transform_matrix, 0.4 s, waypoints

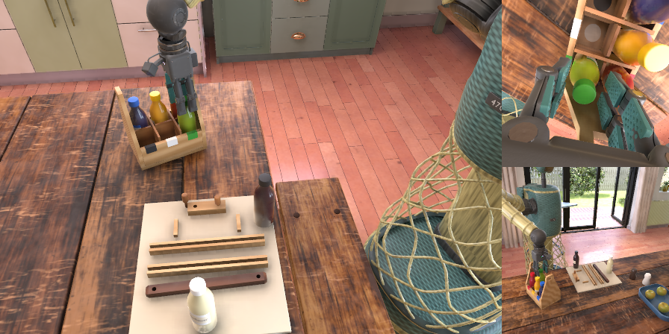R 786 -407 154, -2 0 -100, 8 -100 0, 47. Camera 941 412 741, -27 -65 -71, -92 39 0
matrix: 0.996 0.084 -0.015 0.786 0.084 -0.996 -0.004 -0.407 -0.016 0.003 -1.000 0.154; gripper: 0.047

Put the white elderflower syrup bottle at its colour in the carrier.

matrix: 0.996 0.084 -0.016 0.787 0.084 -0.996 -0.005 -0.403 -0.016 0.003 -1.000 0.181
